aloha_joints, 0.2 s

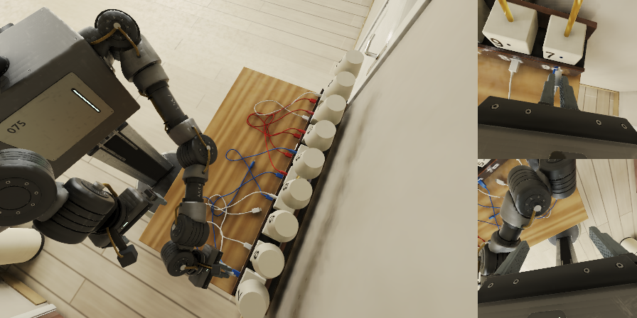R joints 124 6 -101 102 -75 32 -172, 456 -32 1210, 0 0 -100, 0 -100 0, 110. L joints 55 -7 -58 60 -30 -82 -80, 686 -22 941, 62 19 -76, 28 -96 -1, 11. Torso joints 825. Camera 668 110 1728, -26 23 -94, 74 67 -4
[0.953, -0.123, -1.021, 1.050, -0.531, -1.437, -1.403, 0.10, 2.171, 0.097, -1.767, 1.784, -1.304, 0.554, -3.009, 1.00, 0.825]

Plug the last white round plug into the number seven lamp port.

[0.962, -0.121, -1.033, 1.022, -0.523, -1.400, -1.408, 0.00, 2.171, 0.097, -1.766, 1.787, -1.304, 0.554, -3.007, 1.00, 0.825]
